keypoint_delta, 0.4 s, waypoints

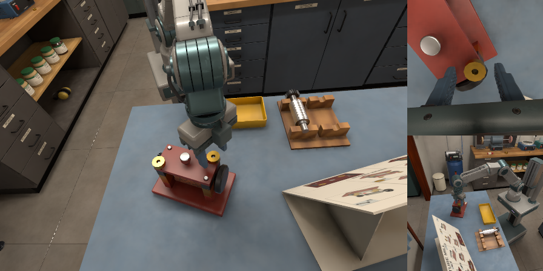R -30 404 273, -1 100 -1, 72 1 70, 50. Camera 548, -10 77 63, 99 12 0

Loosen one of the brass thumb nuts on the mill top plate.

R500509500500500500500500500
